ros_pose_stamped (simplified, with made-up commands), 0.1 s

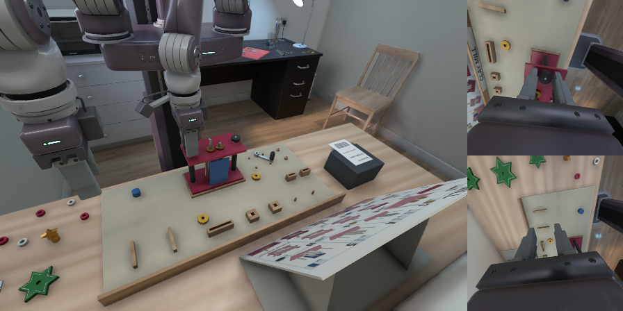R 511 -274 235, 0 0 -100, -100 -2 0, 37. L 388 -77 151, -1 0 -100, -100 1 1, 32. Base. Camera 815 -184 497, -67 37 -65, 44 90 5
right_pose: {position: {x: 0.5114, y: -0.2739, z: 0.2349}, orientation: {x: 0.715, y: -0.699, z: 0.001, w: 0.001}}
right_gripper: {position: 0.0371}
left_pose: {position: {x: 0.3881, y: -0.0771, z: 0.1512}, orientation: {x: 0.702, y: -0.712, z: -0.002, w: 0.002}}
left_gripper: {position: 0.0317}
base: {forward: 0.0000, left: 0.0000, turn_left: 0.000}

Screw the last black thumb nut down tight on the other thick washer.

left_pose: {position: {x: 0.3879, y: -0.0765, z: 0.1513}, orientation: {x: 0.670, y: -0.742, z: 0.002, w: 0.002}}
left_gripper: {position: 0.0000}
